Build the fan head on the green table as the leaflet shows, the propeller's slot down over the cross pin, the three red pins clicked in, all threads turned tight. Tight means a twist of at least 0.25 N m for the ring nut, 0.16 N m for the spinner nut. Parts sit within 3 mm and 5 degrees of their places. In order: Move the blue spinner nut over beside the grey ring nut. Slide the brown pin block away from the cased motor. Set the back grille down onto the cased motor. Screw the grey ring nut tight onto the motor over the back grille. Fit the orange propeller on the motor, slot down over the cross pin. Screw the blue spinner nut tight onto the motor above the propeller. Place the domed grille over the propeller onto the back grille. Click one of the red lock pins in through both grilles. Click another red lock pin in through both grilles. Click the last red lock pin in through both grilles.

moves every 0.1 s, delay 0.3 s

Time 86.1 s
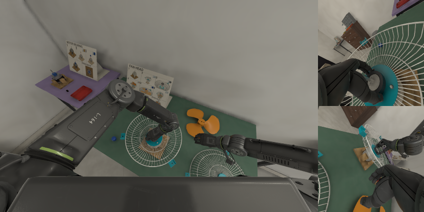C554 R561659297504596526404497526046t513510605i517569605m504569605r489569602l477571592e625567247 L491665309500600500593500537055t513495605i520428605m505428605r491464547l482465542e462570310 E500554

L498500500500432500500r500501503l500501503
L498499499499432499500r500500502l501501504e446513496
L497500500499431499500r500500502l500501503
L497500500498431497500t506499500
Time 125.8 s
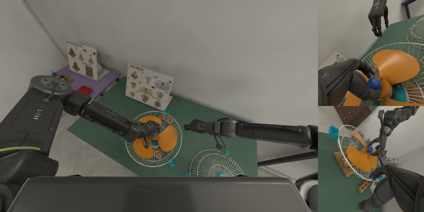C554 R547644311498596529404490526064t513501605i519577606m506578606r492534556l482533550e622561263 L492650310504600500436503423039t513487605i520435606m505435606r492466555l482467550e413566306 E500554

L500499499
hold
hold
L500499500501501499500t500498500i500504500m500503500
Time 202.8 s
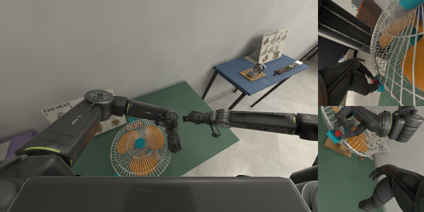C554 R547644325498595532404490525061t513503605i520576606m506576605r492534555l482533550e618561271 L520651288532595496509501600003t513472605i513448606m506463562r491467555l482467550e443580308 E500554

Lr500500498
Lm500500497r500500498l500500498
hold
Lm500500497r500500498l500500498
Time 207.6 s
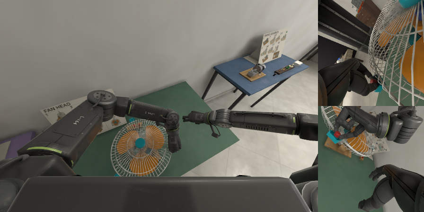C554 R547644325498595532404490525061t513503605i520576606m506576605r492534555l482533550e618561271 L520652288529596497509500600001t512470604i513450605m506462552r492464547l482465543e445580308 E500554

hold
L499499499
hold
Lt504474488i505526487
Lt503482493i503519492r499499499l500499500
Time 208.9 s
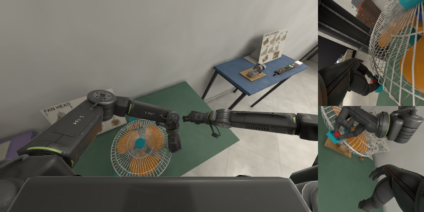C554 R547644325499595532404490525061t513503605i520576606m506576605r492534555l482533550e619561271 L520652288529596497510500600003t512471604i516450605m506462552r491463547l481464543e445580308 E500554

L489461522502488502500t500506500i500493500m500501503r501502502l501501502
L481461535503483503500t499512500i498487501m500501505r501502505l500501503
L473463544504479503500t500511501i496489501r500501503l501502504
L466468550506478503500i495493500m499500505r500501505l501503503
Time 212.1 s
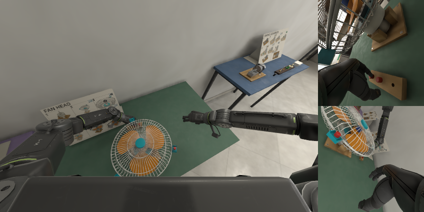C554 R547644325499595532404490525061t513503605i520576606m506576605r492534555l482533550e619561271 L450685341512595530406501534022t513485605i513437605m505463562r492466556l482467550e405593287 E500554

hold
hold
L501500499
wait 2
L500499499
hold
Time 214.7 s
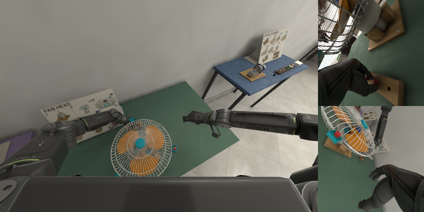C554 R547644325499595532404490525061t513503605i520576606m506576605r492534555l482533550e619561271 L451689340511594531406500534004t513473604i514450605m505463560r492466554l482467549e407596286 E500554

L500488499
L500487499m500500498r500500498l500500498
L499490499m500500498r500500498
hold
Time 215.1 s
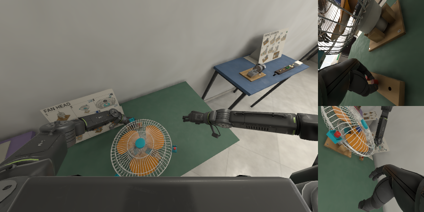C554 R547644325499595532404490525061t513503605i520576606m506576605r492534555l482533550e619561271 L451687340511594531406500534003t513473604i513451605m505463557r492466552l483467547e406595286 E500554

Lm500500498r500500498l500499498
hold
L500499499
hold
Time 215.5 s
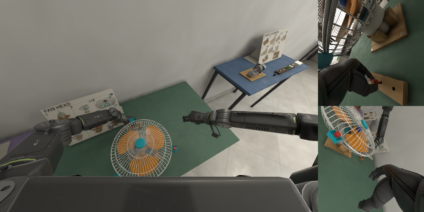C554 R547644325499595532404490525061t513503605i520576606m506576605r492534555l482533550e619561271 L451684340511594531406500534003t513473604i513451605m505463555r492466550l482467545e404593286 E500554

L499499502500501500500m500500499r499499499l500499499
L497496516499507499500
L494490531499513498500
L489473535499514498500
L484455530500511498500r500499500
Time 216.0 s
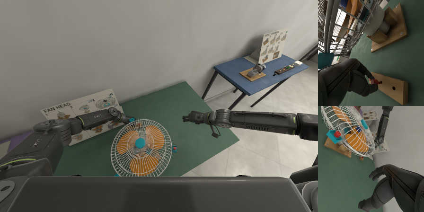C554 R547644325499595532404490525061t513503605i520576606m506576605r492534555l482533550e619561271 L451684340511594531406500535003t513473604i513451605m505462553r492466548l482465543e404593286 E500554

L480441517501504499500
L480435504501496500500e454457493
L485434491501485500500
L492438481501476500500
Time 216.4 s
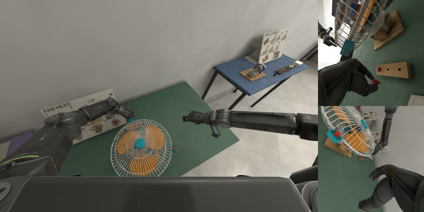C554 R547644325498595532404490525061t513503605i520576606m506576605r492534555l482533550e618561271 L447675350517594528412502547003t513473604i513451605m505462553r491465547l482465543e411591292 E500554

L502448474501469500500
L511459472500466499500
L516470475500469498500
L517479479500473498500
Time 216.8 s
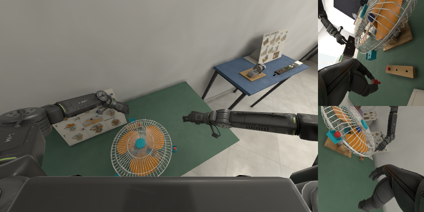C554 R547644325499595532404490525061t513503605i520576606m506576605r492534555l482533550e619561271 L443656349511594532405500532003t513473604i513451605m505462553r491465547l482465543e395577288 E500554

L515485483500478498500
L514489486500481498500
L514491486500484498500e498490500
L514492487500485498500e496506492
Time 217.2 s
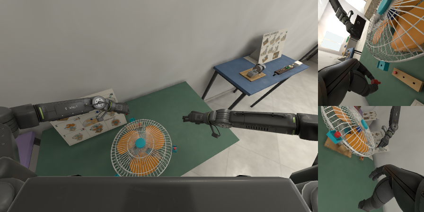C554 R547644325498595532404490525061t513503605i520576606m506576605r492534555l482533550e619561271 L446647342499594534400499499003t513473604i513451605m505462553r491465547l482465543e384566281 E500554

L515492487500484498500e495519486
L515493489500483499500e495530481
L515494490500483499500e498546474
L512496492501483500500e502558467
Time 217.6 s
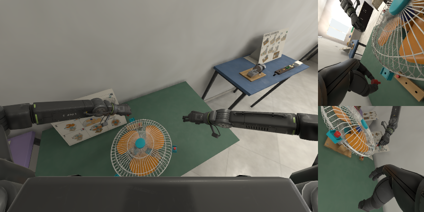C554 R547644325499595532404490525061t513503605i520576606m506576605r492534555l482533550e619561271 L450644338494594533402500481003t513473604i513451605m505462553r491465547l482465543e383561280 E500554

L505506494501486500500e505553470
L500515496501490500500e507540478
L499516497
hold
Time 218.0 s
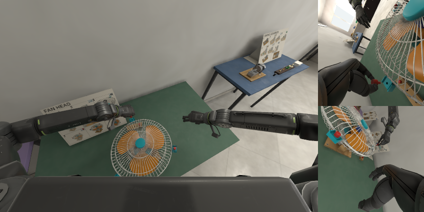C554 R547644325499595532404490525061t513503605i520576606m506576605r492534555l482533550e619561271 L456642335489594531407501464003t513473604i513451605m505462553r491465547l482465543e382574273 E500554

hold
L500501499
hold
hold
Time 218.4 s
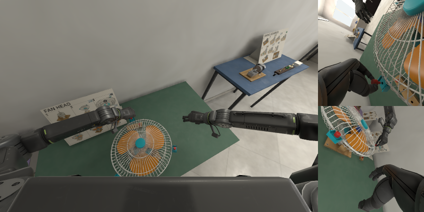C554 R547644325499595532404490525061t513503605i520576606m506576605r492534555l482533550e619561271 L455647334487594531409502458003t513473604i513451605m505462553r491465547l482465543e383584268 E500554

hold
L500502500
L500504501499499500500t503488496r500499499e503506500
L500506501e504509498
L500507500e504510497
L500508499e504509496
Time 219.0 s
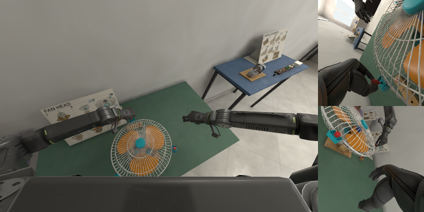C554 R547644325499595532404490525061t513503605i520576606m506576605r492534555l482533550e619561271 L455647334487594531409502458003t513473604i513451605m505462553r491465547l482465543e384584267 E500554

L499507499e504509496
L500506498
hold
L500503499
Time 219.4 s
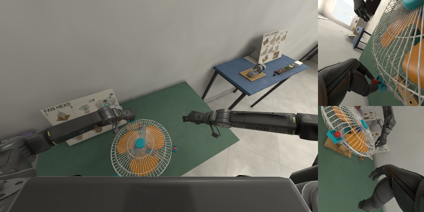C554 R547644325499595532404490525061t513503605i520576606m506576605r492534555l482533550e619561271 L455650335487594530410501457003t514472604i513451605m505462553r492464547l482465542e385587267 E500554

hold
hold
hold
Lt501485495i502514495
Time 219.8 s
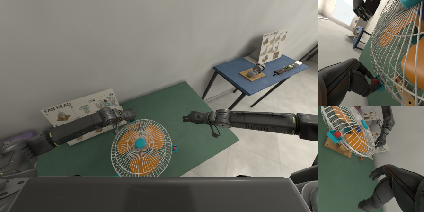C554 R547644325499595532404490525061t513503605i520576606m506576605r492534555l482533550e619561272 L455651335487594530410501457003t513472604i513450605m505462553r492464547l482465542e385589266 E500554

L501501499t502476490i504523490m500500501r500500501l500500501e502504499
Lt504470485i506528485e503507497
L500502500i506528484m500499500
L500504499t505470485i506529484m500500499e504508496
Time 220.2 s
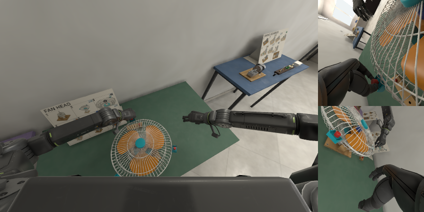C554 R547644325499595532404490525061t513503605i520576606m506576605r492534555l482533550e619561272 L455651335487594530410501457003t513472604i513450605m505462553r492464547l482465542e385589266 E500554

L500506499r500500499e504509496
L500508499l500500499e505510495
L500509499e505510495
L499509499e504508497
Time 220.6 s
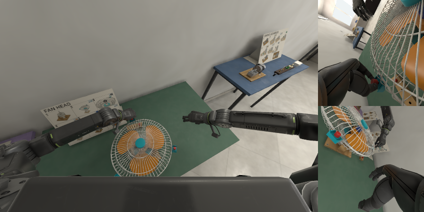C554 R547644325499595532404490525061t513503605i520576606m506576605r492534555l482533550e619561272 L455651335487594530410501457002t512471604i513451605m505462553r492464548l482465543e386591265 E500554

Le503506498
L499505500
L499502500e502504497
Le502504497
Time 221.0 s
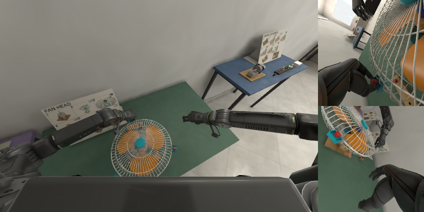C554 R547644325498595532404490525061t513503605i520576606m506576605r492534555l482533550e618561272 L456652335487594531410502457002t510471604i513451605m505462553r492464547l481465542e387593264 E500554

L499502499
Lt509470485
L499502499
hold
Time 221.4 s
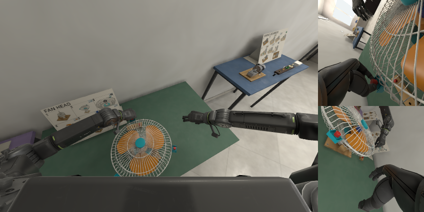C554 R547645325498595532404490525061t513503605i520576606m506576605r492534555l482533550e618561272 L456652335487594530410501457002t510471604i513451605m505462553r492464547l481465542e387594263 E500554

hold
L499502499t505484495i503516494
L499501499t499500500i500501500e502504498
Lt500501500i500499500
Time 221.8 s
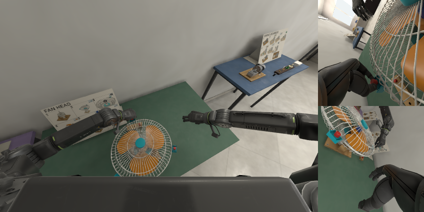C554 R547644325499595532404490525061t513503605i520576606m506576605r492534555l482533550e618561272 L456652335487594530410501457002t511471604i513451605m505462553r492464547l481465542e387594263 E500554

L499501499t500501500i499499500
Lt501501500i500498500
Lt501502500i500497500
Lt502506500i500493500m500501504r500500502l500501503
Lt502506500i499491500r500501503l500501502
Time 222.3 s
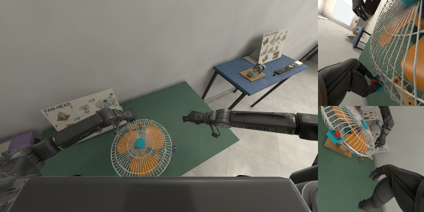C554 R547644325499595532404490525061t513503605i520576606m506576605r492534555l482533550e619561272 L456652335487594530410501457005t510473604i513449605m505462553r492464547l481465542e388595262 E500554

Lt502504500i499491500m500500507r500502506l501502505
Li499490500m500500505r500501504l501501502
Lr500500503l501502503
Li500500501m500500502r500500503l501501502
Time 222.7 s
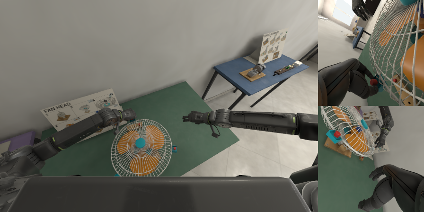C554 R547644325499595532404490525061t513503605i520576606m506576605r492534555l482533550e619561271 L455652335487594530410501457010t511478604i514447605m505463555r492464548l481466544e388595262 E500554

Li500504501m500500502r500500502
Lt500499500r500500502
Lt500502501i500500499r500500501l500500501
L500498499i500498500m500500501
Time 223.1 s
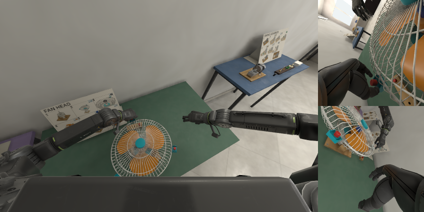C554 R547644325499595532404490525061t513503605i520576606m506576605r492534555l482533550e619561271 L455652335487594530410501457016t513480604i513438605m505463560r492466553l482468548e388595262 E500554

L500496499i500498500e502503498
L500494499t500501500l500499501e502504497
L500492499e502505496
L499488498500501500500e501504495
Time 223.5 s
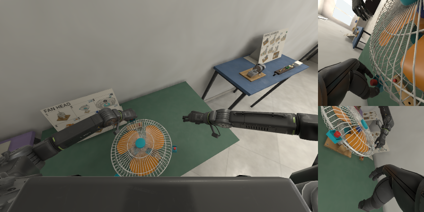C554 R547644325499595532404490525061t513503605i520576606m506576605r492534555l482533550e619561271 L456652335487594530410501457016t512481605i513440605m505463562r492466555l482468549e388595262 E500554

L498484498e501504495
L498487498e500502496
L498492499e501502498
L499496499
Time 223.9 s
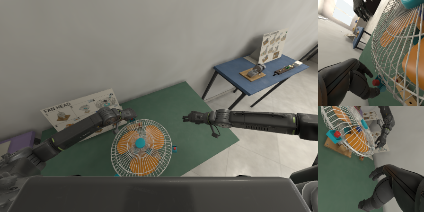C554 R547644325499595532404490525061t513503605i520576606m506576605r492534555l482533550e619561271 L455649335487594530410501457018t512482605i513439606m505464562r492466555l482467550e388596260 E500554

hold
hold
hold
L500504499
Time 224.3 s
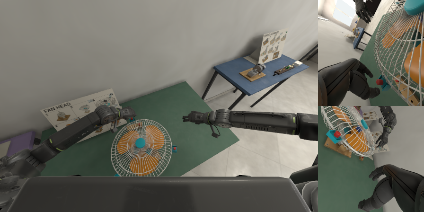C554 R547644325499595532404490525061t513503605i520576606m506576605r492534555l482533550e619561271 L455646335487594530409501458018t512482605i513439606m505464562r492466555l482467550e388597259 E500554

L500508499
L500512499
L501512499
L501509499500499499500
hold
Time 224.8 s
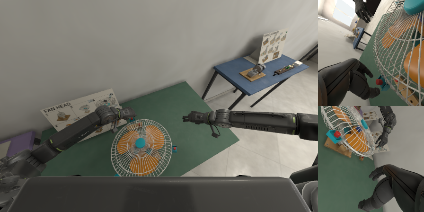C554 R547644325499595532404490525061t513503605i520576606m506576605r492534555l482533550e619561271 L455647334487594530409501458018t512482605i513439606m505464562r492466555l482467550e389597259 E500554

hold
L500500499500500500500
hold
hold
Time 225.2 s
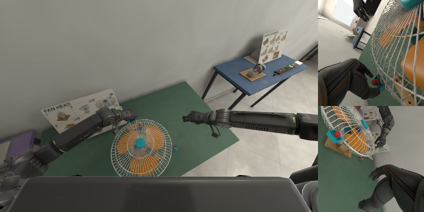C554 R547644325499595532404490525061t513503605i520576606m506576605r492534555l482533550e619561271 L455651334488595530410502457018t512482605i513439606m505464562r492466555l482467550e390599258 E500554

Lt500496500i500503500
Lt500494500i500506500
Lt500494500
Lt500494500i500506500
Lt500495500i500506500
Lt500495500i500506500
Lt500495500i501506500
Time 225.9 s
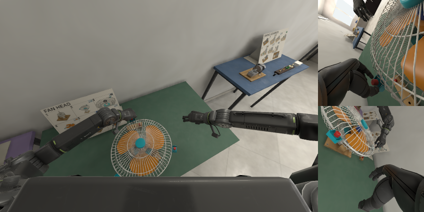C554 R547644325499595532404490525061t513503605i520576606m506576605r492534555l482533550e619561271 L455651334488595530410501457011t512477605i513444606m505464562r492466555l482467550e390599258 E500554

Lt500497499i500503499
Lt501493497i501507497m500500499l500500499
Lt501489496i502512496m500500497r500500497l500500498
Lt501487495i502513495
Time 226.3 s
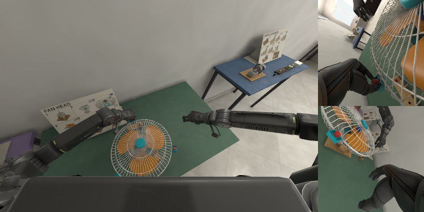C554 R547644325499595532404490525061t513503605i520576606m506576605r492534555l482533550e619561271 L455651334488595530410502457004t512473605i513449606m505464562r492466555l482467550e390599259 E500554

Lt501488496m500500497l501500498
Lm500500497r500500498l501499498
Li502512496r500500498
Lm500500497r500500498l500500498
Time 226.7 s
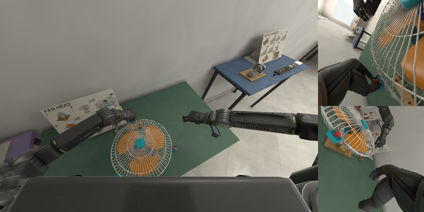C554 R547644325499595532404490525061t513503605i520576606m506576605r492534555l482533550e619561271 L455651334488595530410502457003t513472604i513450606m505463560r492466553l482467548e390599258 E500554

hold
Lm500500497r500500498l500500498
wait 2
Lm500499498r500499498l500499498
L499499499
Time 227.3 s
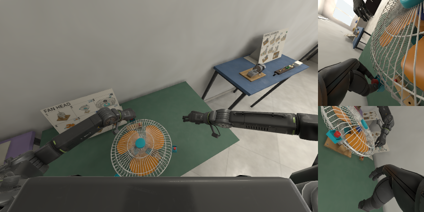C554 R547644325499595532404490525061t513503605i520576606m506576605r492534555l482533550e619561271 L455651334488595530410502457003t513472604i513450605m506463555r492466549l482466545e390599258 E500554

L499497499
L499494499
L500490499r499499499
L500488499
L500490499
hold
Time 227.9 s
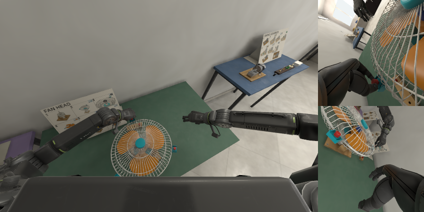C554 R547644325499595532404490525061t513503605i520576606m506576605r492534555l482533550e619561271 L455650334488595530410501457003t513472604i513450606m506462553r492465547l482465543e389598258 E500554

hold
hold
hold
L500502500498500499500
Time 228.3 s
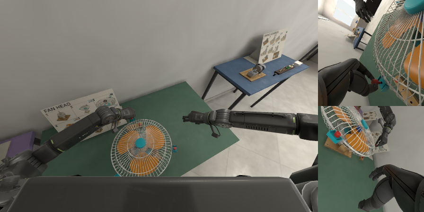C554 R547644325499595532404490525061t513503605i520576606m506576605r492534555l482533550e619561271 L455647334488595530410501457003t513472604i513450605m506462553r491464547l482465543e389598259 E500554

L500504501496500498500
L500507501496500498500
L499509500
hold
hold
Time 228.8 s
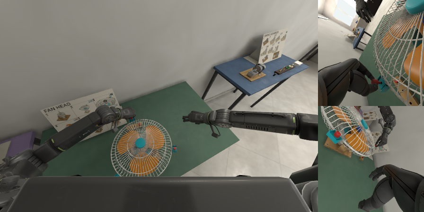C554 R547644325499595532404490525061t513503605i520576606m506576605r492534555l482533550e619561271 L455648335489595527410501457003t513472604i513450605m506462553r491464547l482465543e389598259 E500554

hold
L500502499
hold
hold
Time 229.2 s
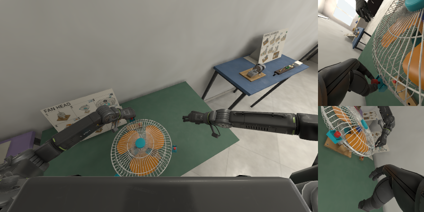C554 R547644325499595532404490525061t513503605i520576606m506576605r492534555l482533550e619561272 L455650335489596526410502457003t512472604i513450605m506462553r491464547l482465543e390598260 E500554

hold
L500501498t504481493i504520492r500500501
L500502498t505471486i506529484m500500501
Lt505470485i506530483
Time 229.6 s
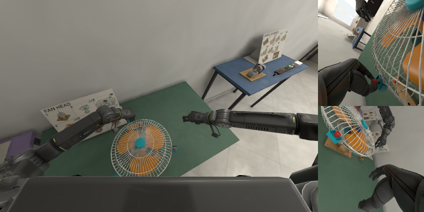C554 R547644325499595532404490525061t513503605i520576606m506576605r492534555l482533550e619561272 L455650335489596526410501457003t512472604i513450605m506462553r491464547l482465543e390598260 E500554

L500503498t505469485m499500500
L500505498t505470485m500500499r500499499
L499506498i506530483
L499506498
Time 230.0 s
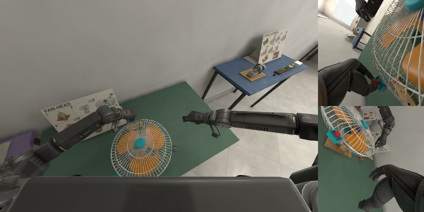C554 R547644325499595532404490525061t513503605i520576606m506576605r492534555l482533550e619561272 L455650335489596526410502457002t512471604i513451605m506462554r491464548l482465543e390598260 E500554

L499508498
L500509499
L499510499
L499509499
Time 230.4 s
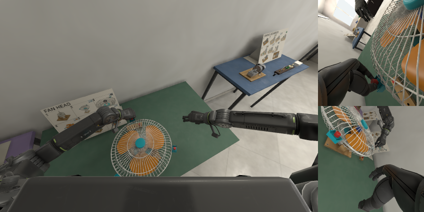C554 R547644325499595532404490525061t513503605i520576606m506576605r492534555l482533550e619561272 L455651335489596526410502457002t512471604i513450605m506462553r491464547l482465543e390599260 E500554

hold
L499504499
L498501499e498497502
L498500499
